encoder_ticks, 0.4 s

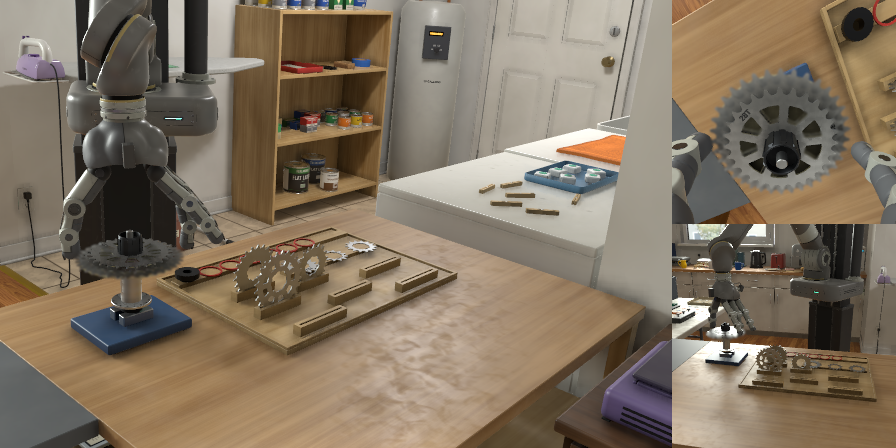R joints 0 34 -1 101 -10 51 -110, 621 4 143, 3 4 -100, -6 100 3, 138, tips 0 -83 176, 30 117 163, 0 78 178, -30 117 163. Torso joints 786. Base. Camera 1655 -3 529, -91 27 -32, 26 96 7
2048,2435,2038,3199,1939,2624,796,138,0,-83,176,30,117,163,0,78,178,-30,117,163,786,0,0,2048

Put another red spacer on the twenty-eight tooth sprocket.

2047,2432,2038,3198,1937,2629,795,135,0,-80,176,30,124,157,0,79,178,-30,124,157,786,0,0,2048
